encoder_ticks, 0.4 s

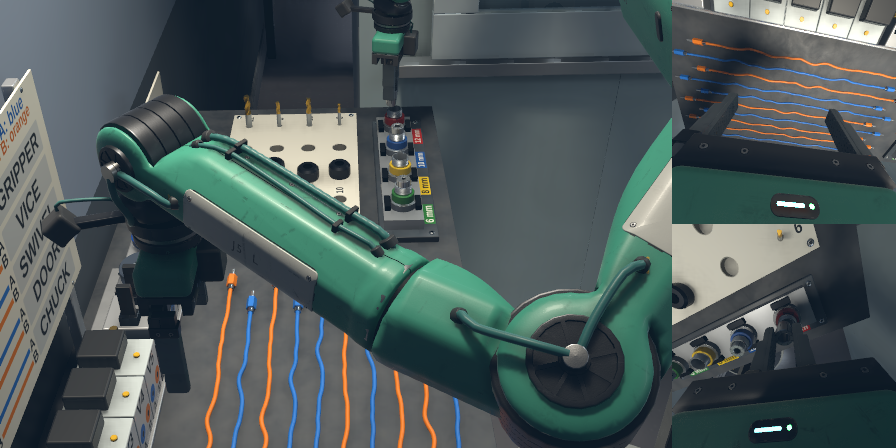R joints 19 80 -58 108 66 -58 46, 387 -500 972, 1 0 -100, -25 -97 0, 21. L joints 49 41 -49 92 61 -101 37, 618 295 1118, 0 0 -100, 0 -100 0, 110. Torso joints 900. Base. Camera 456 890 1676, 2 -81 -59, -100 -1 -2
2269,2961,1392,3273,2802,1392,2567,21,2609,2519,1487,3096,2737,903,2471,110,900,0,0,2048

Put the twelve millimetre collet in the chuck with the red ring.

2266,2966,1390,3274,2803,1398,2566,10,2609,2519,1487,3097,2737,903,2471,110,900,0,0,2048
